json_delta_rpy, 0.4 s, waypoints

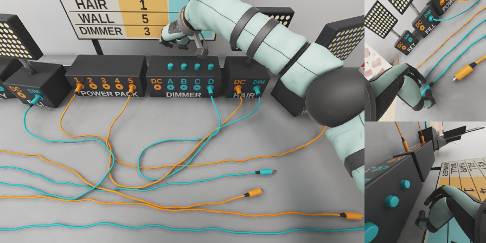R 754 18 916, 55 -14 -82, 25 97 0, 8, tips 15 24 90, 15 54 92, 5 36 62. L 377 585 804, 0 0 -100, -100 -6 0, 10, tips 14 -24 91, 15 -56 92, 5 -37 63. Base. Head 0 34. Camera 244 2 1203, 61 0 -79, 0 -100 0

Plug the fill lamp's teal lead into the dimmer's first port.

{"right": {"position": {"x": -0.3, "y": -0.4, "z": 0.2}, "rotation": {"roll": -0.1, "pitch": 0.0, "yaw": 0.0}, "thumb": {"thumb_x": -0.1, "thumb_y": -0.2, "thumb_z": 0.0}, "index": {"index_x": -0.3, "index_y": -0.3, "index_z": -0.2}, "middle": {"middle_x": 0.0, "middle_y": 0.2, "middle_z": 0.0}}, "left": {"position": {"x": -0.1, "y": -0.6, "z": -8.6}, "rotation": {"roll": 0.1, "pitch": -0.1, "yaw": 0.1}, "grip": 0.13, "thumb": {"thumb_x": 0.0, "thumb_y": 0.1, "thumb_z": -0.5}, "index": {"index_x": 0.0, "index_y": 0.9, "index_z": -0.5}, "middle": {"middle_x": 0.0, "middle_y": -0.8, "middle_z": -0.5}}, "base": {"forward": 0.0, "left": -0.2, "turn_left": 0.0}, "head": {"pan": -0.2, "tilt": -0.2}}
